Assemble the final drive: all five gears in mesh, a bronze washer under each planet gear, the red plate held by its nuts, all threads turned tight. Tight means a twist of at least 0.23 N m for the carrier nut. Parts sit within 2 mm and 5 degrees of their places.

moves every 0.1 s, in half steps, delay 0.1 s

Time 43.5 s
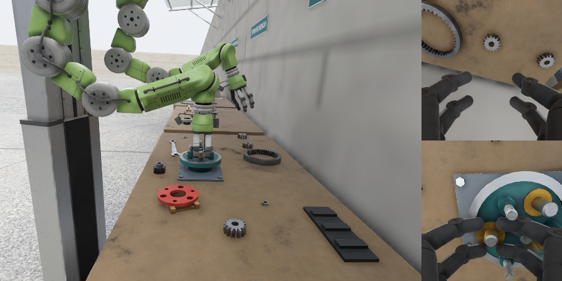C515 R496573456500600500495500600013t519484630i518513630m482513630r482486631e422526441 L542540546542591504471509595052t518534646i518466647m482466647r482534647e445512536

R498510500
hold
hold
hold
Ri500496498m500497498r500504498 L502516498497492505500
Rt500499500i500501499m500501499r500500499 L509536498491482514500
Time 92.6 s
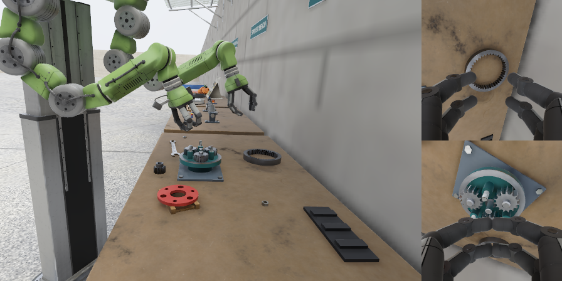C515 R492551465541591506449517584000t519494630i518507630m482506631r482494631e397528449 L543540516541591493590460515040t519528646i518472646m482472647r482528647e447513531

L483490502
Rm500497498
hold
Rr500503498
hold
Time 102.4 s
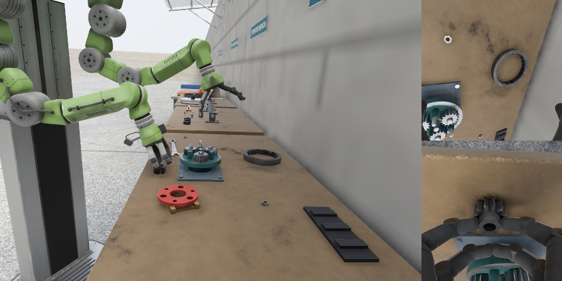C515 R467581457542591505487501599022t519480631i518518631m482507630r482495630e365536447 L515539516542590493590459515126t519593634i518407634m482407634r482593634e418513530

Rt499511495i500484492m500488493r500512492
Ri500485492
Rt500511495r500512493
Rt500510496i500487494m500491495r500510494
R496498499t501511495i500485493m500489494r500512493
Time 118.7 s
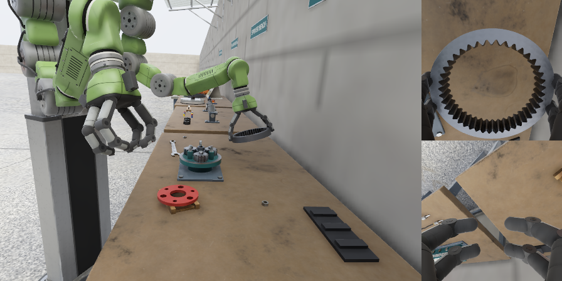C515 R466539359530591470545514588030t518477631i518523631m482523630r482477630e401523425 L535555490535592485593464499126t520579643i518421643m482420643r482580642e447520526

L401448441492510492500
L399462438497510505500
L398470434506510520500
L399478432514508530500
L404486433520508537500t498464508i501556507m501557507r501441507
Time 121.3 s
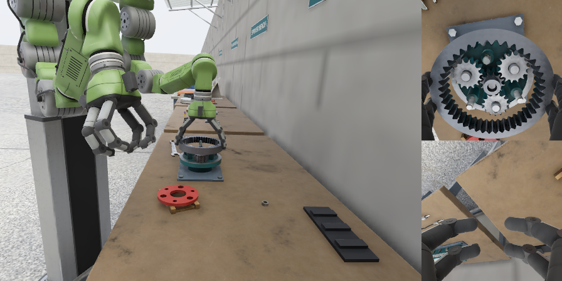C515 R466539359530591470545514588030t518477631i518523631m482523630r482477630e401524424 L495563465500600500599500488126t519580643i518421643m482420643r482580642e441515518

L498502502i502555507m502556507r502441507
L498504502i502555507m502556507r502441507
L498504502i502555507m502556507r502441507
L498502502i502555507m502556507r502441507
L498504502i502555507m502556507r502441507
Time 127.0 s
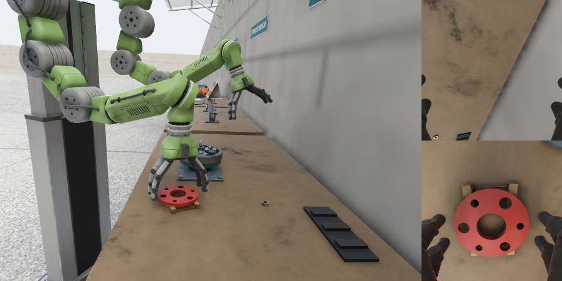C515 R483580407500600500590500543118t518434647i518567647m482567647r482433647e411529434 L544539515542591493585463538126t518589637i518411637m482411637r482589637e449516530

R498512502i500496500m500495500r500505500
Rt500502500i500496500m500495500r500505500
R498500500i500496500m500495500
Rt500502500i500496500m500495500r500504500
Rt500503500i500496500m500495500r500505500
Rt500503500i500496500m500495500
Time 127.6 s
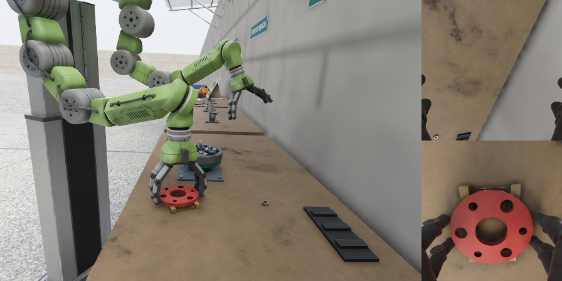C515 R483582408500600500590500543105t518439647i518560647m482559647r482440647e411530434 L544539515542591493585463538126t518589637i518411637m482411637r482589637e449516530

Rt500503500i500496500m500501500r500499500
Rt500501500i500498500m500496500r500503500
Rt500510501i500483501m500481501r500519501
Rt500520501i500469500m500467499r500534500
Rt500526500i500461498m500460497r500540498
hold
R498496500r500540497
R498482502
R499462504498498498500
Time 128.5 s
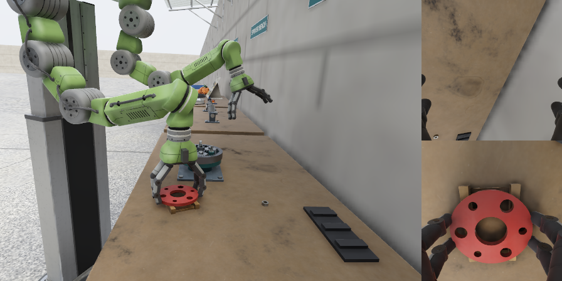C515 R483581408500600500590500543098t519442647i518556647m482556647r482443647e411530434 L544539515542591493585463538126t518589637i518411637m482411637r482589637e449516530

R504442519497494487500
R507428541493488476500
R510420566491480469500
R516420584489474469500
R520428591492470474500
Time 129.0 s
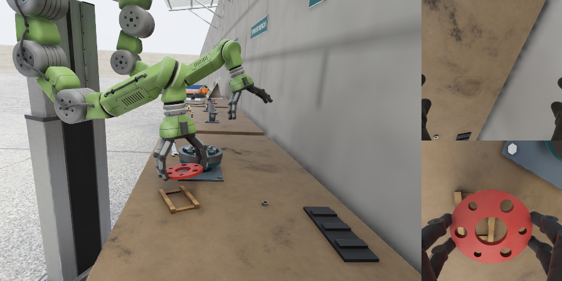C515 R486563420521598494582486556098t519442647i518556647m482556647r482443647e403531440 L544539515542591493585463538126t518589637i518411637m482411637r482589637e449516530

R521436587496472483500
R520448576498476483500
R516458563498478481500
R510470547498482481500
R505476534499488485500
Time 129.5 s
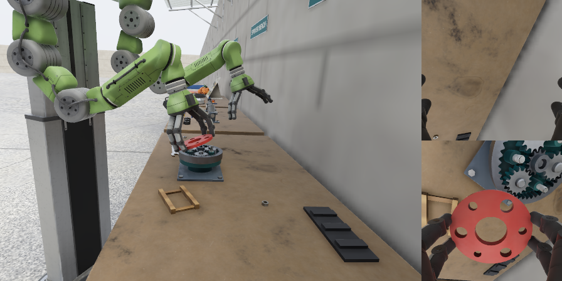C515 R492551439539592497564476572098t519442647i518556647m482556647r482442647e401531445 L545539515542591493585464538126t518589637i518411637m482411637r482589637e449516530

R499486520500494492500
hold
hold
hold
hold
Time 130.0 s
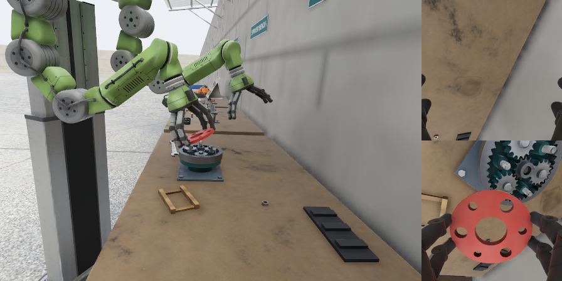C515 R493550441542591498562474574098t519442647i518556647m482556647r482442647e400532445 L544539515542591493585463538126t518589637i518411637m482411637r482589637e449516530

hold
R496496499500500498500
hold
R496496499
hold
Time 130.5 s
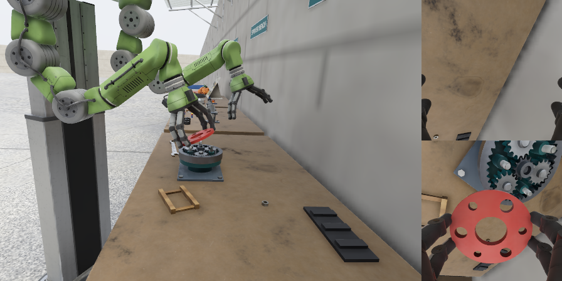C515 R493549441542591498561473574098t519442647i518556647m482556647r482442647e399532445 L544539515542591493585463538126t518589637i518411637m482411637r482589637e449516530

hold
B500499502
B500495508
B500488519
B499479532
B499472543
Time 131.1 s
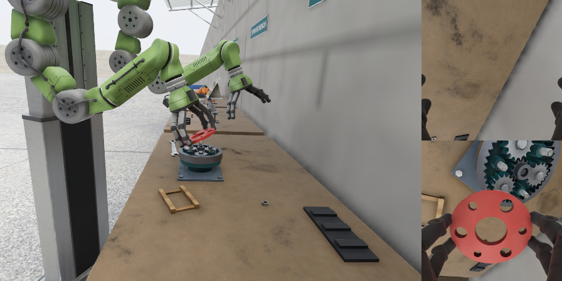C515 R494550444542591500558473577098t519442647i518556647m482556647r482442647e400532442 L542539520542591495583464542126t518589637i518411637m482411637r482589637e446516529

B499465553
B499460561
B499455568
B500452574
B501450578
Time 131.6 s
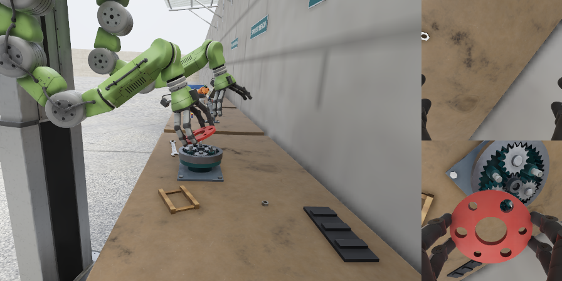C515 R494549451541591511536473589098t519442647i518556647m482556647r482442647e404532428 L521539537542591506570463562126t518589637i518411637m482411637r482589637e428516523

B501449580
Ri501463497m501462497r501540497 B500448580
B500449579
B500451575
Ri501463497m501462497r501540497 B500455570
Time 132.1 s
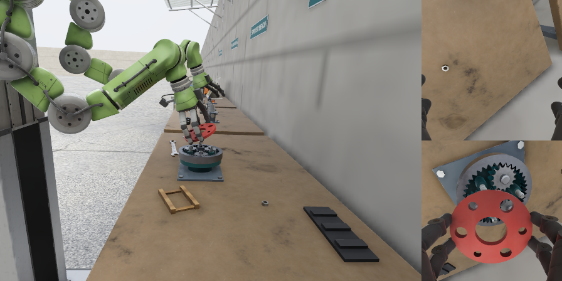C515 R494549458537591521511473596098t519442647i518556647m482556647r482442647e413532412 L497539548539591517551463578126t518589637i518411637m482411637r482589637e409516510

Ri501463497m501462497r501540497 B499460563
Ri501463497m501462497r501540497 B499465555
Ri501463497m501462497r501540497 B499471545
Ri501463497m501462497r501540497 B499478535
Ri501463497m501462497r501540497 B499485524
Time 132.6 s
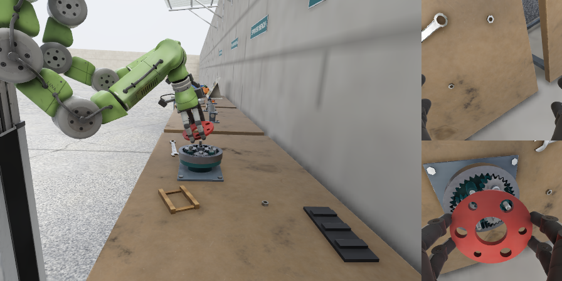C515 R492550464532591528493473596098t519442647i518556647m482556647r482442647e422532403 L478539553535591524536463586126t518589637i518411637m482411637r482589637e399516499

Ri501463497m501462497r501540497 B500492511
Ri502463497m501462497r501540497
Ri502463497m502462497r502540497
Ri502463497m502462497r502540497
Ri502463497m502462497r502540497
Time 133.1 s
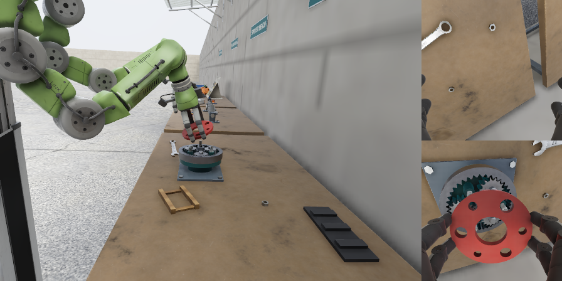C515 R492550465532591528491473596098t519442647i518556647m482556647r482442647e423532402 L477539554534591525534464587126t518589637i518411637m482411637r482589637e398516497

Ri502463497m502462497r502540497
Ri502463497m502462497r502540497
Ri502463497m502462497r502540497
Ri502463497m502462497r502540497
Ri502463497m502462497r502540497
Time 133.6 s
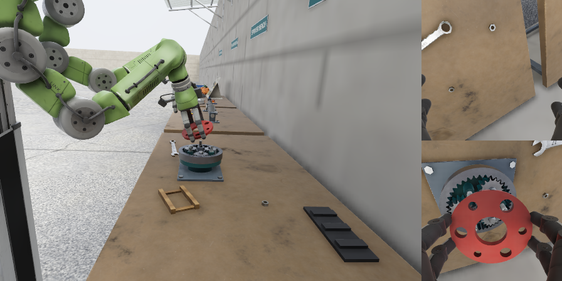C515 R492549465532591528491473596098t519442647i518556647m482556647r482442647e423532402 L476539553534591525534463587126t518589637i518411637m482411637r482589637e398516497

Ri502463497m502462497r502540497
R498500500497500503500i502463497m502462497r502540497
R498508500487500513500i502463497m502462497r502540497
R498518502478500526500i502463497m502462497r502540497
R497526505470500534500t499525500i502463497m502462497r502540497
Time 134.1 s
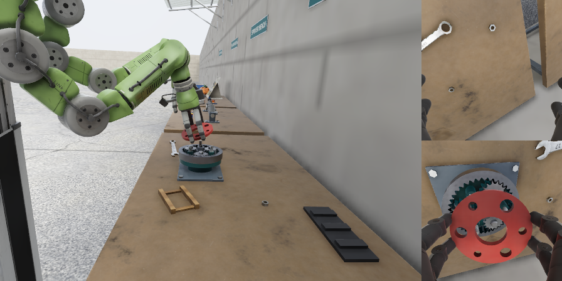C515 R491552465523595520493481598098t519442647i518556647m482556647r482443647e427529406 L476539553534591525534463587126t518589637i518411637m482411637r482589637e398516497

R497528505467500536500i502463497m502462497r502540497
R497520505473498529500i502463497m502462497r502540497
R498512502483500519500i502463497m502462497r502540497
R496502499492500508500i502463497m502462497r502540497
Ri502463497m502462497r502540497
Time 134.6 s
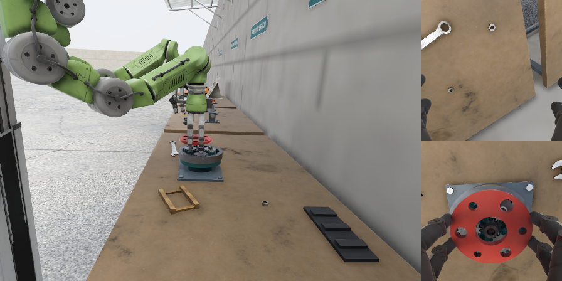C515 R491558466500600500495500600098t519442647i518556647m482556647r482443647e437520415 L477539554534591525534464587126t518589637i518411637m482411637r482589637e398516497

Ri502463497m502462497r502540497
Ri502463497m502462497r502540497
R500498498i502463497m502462497r502540497
R507500497i502463497m502462497r502540497
R509500498i502463497m502462497r502540497
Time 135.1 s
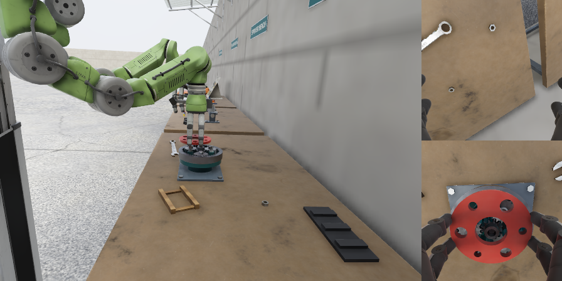C515 R491558466501600500495500600098t519442647i518556647m482556647r482443647e437520415 L476539554534591525534463587126t518589637i518411637m482411637r482589637e398516497

R509500498i502463497m502462497r502540497
R509498498i502463497m502462497r502540497
R509498498i502463497m502462497r502540497
R509498498i502463497m502462497r502540497
R511500498i502463497m502462497r502540497
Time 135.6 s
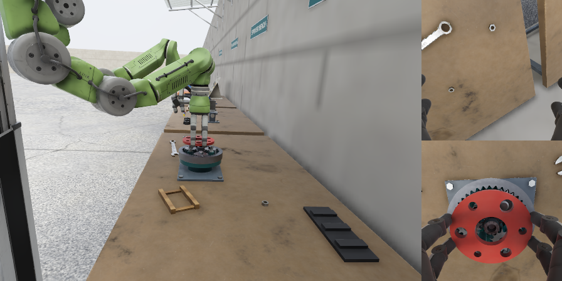C515 R494559466500600500495500600098t519442647i518556647m482556647r482443647e439520416 L476539553534591525534463587126t518589637i518411637m482411637r482589637e398516497

R511500498i502463497m502462497r502540497
R507502497i502463497m502462497r502540497
R502502498i502463497m502462497r502540497
R500504498i502463497m502462497r502540497
R498506498i502463497m502462497r502540497
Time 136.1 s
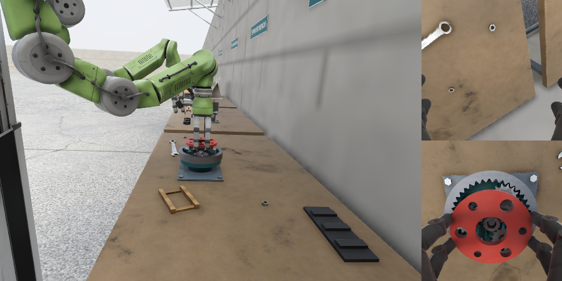C515 R496561466500600500495500600098t519442647i518556647m482556647r482443647e440520417 L476539554534591525534463587126t518589637i518411637m482411637r482589637e398516497

R498508498i502463497m502462497r502540497
R498508498500500500500i502463497m502462497r502540497
R498508498i502463497m502462497r502540497
R498508498i502463497m502462497r502540497
R498508498i503463497m502462497r502540497
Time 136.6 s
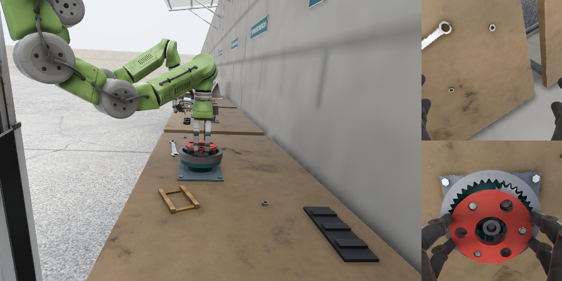C515 R496564466500600500495500600098t519442647i518556647m482556647r482443647e440522416 L476539554534591525534463587126t518589637i518411637m482411637r482589637e398516497

R498508498i503463497m503462497r503540497
R498508498i503463497m503462497r503540497
R498506498i503463497m503462497r503540497
Ri503463497m503462497r503540497
Ri503463498m503462497r503540498
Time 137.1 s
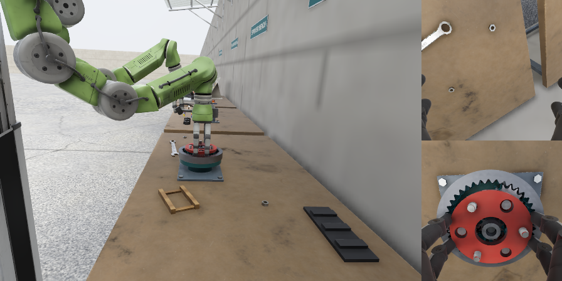C515 R496566466500600500495500600098t519442647i518556647m482556647r482442647e439523416 L476539553534591525534463587126t518589637i518411637m482411637r482589637e398516497

Ri503463498m503462497r503540498
Ri503463498m503462497r503540498
Ri503463498m503462497r503540498 Li500501500
Ri503463498m503462497r503540498 Lt500497502i500503502m500503502r500497502
Ri503463498m503462497r503540498 Lt500492506i500508506m500508506r500492506
Ri503463498m503462497r503540498 Lt500487508i500512508m500512508r500487508
Ri503463497m503462497r503540497 Lt500488508i500513508m500512508r500487508
Ri503463497m503462497r503540497 Li500509505m500509505
Ri503463498m503462497r503540498
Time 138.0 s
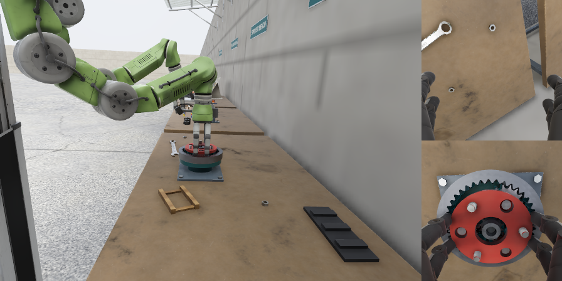C515 R496566466500600500495500600098t519442647i518556647m482556647r482443647e439523416 L476539553534591525534463587126t518576646i518423645m482422645r482577645e398516497

Ri503463498m503462497r503540498 Lt500499500
Ri503463498m503462497r503540498
R498496498500500500500i503463497m503462497r503540497
Ri503463497m503462497r503540497
Ri503463497m503462497r503540497
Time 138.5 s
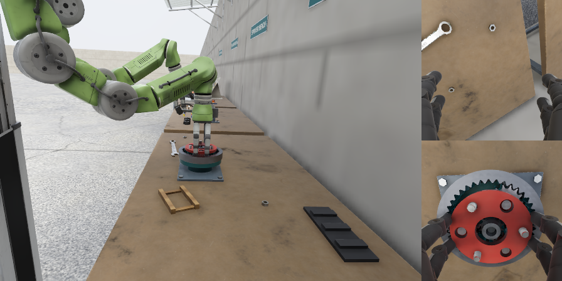C515 R496566466500600500495500600098t519442647i518556647m482556647r482442647e439523416 L476539554534591525534463587126t518574646i518426647m482426647r482574647e398516497

Ri503463497m503462497r503540497
Ri503463497m503462497r503540497
Ri503463497m503462497r503540497
Ri503463497m503462497r503540497
Rt499525500i503463497m503462497r503540497
R498498498t499521501i503468499m503467499r503534499 Lt500498500i500502500m500502500r500499500
Rt499509501i501487501m501486501r501514501 Lt500492500i500508500m500508500r500493500
Rt500499500i500501500m500501500r500499500 Lt500488500i500512500m500512500r500489500
Ri500501500m500501500r500499500 Lt500489500i500511500m500511500r500489500
Rt500499500i500501500m500501500r500499500 Lt500492500i500511500m500511500r500490500
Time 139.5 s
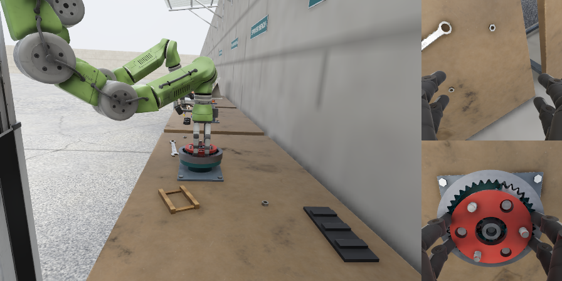C515 R496566466500600500495500600101t518441647i518558647m482558647r482441647e439523416 L476539554534591525534463587112t518564647i518436647m482436647r482565647e398516497

Rt500498500i500501500m500501500r500498500 Lt500494500i500511500m500511500r500490500
Rt500496500i500504500m500504500r500496500 Lt500495500i500511500m500511500r500490500
Rt500495500i500506500m500506500r500494500 Lt500495500i500511500m500511500r500490500
Rt500497500i500504500m500505500r500497500 Lt500493500i500511496m500511497r500489499
Rm500502500 Lt500492500i500511492m500511493r500489495
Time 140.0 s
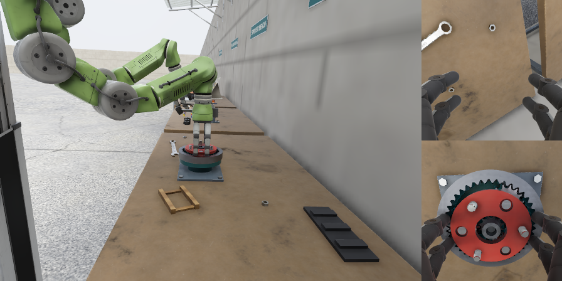C515 R496565466500600500495500600112t518435647i518563647m482563647r482435647e439523416 L476539554534591525534463587086t518554647i518452647m482452647r482550647e398516497

Rt500501500r500501500 Lt500491500i500512486m500512487r500489490
Lt500492497i500512487m500512486r500487485
Lt500492493i500511491m500510490r500489488
Lt500492490i500511497m500510496r500490493
Lt500489487i500506499m500506499r500491498
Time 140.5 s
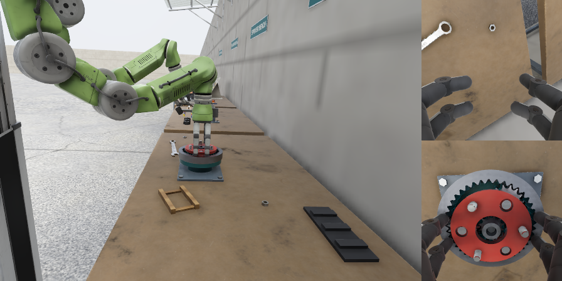C515 R496565466500600500495500600112t518436647i518564647m482564647r482436647e439523416 L476539554534591525534463587053t518540642i518471631m482471631r482530632e398516497

Lt500489491i500505500m500505500r500495500
Lt500491494i500502500m500503500r500496500
Lt500493498
Lt500503501i500502499m500502499r500498499
Lt500497498i500509496m500509496r500491496
